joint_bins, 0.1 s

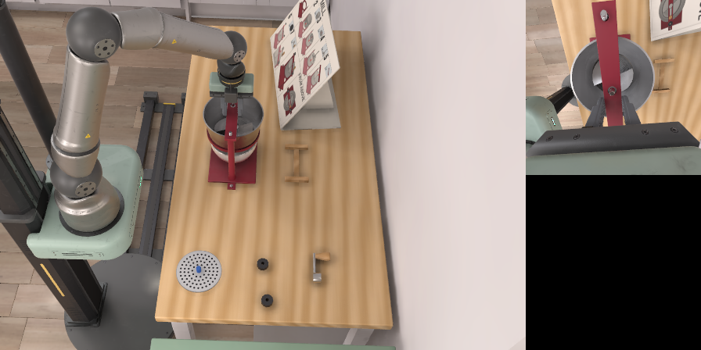R joints -34 14 2 114 -1 53 -52, 392 258 216, 0 -1 -100, 100 -1 0, 29. Torso joints 521. Base. Camera 464 -736 1350, 1 57 -82, 100 2 3

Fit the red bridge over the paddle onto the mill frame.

128 129 128 129 128 127 128 0 128 128 128 128
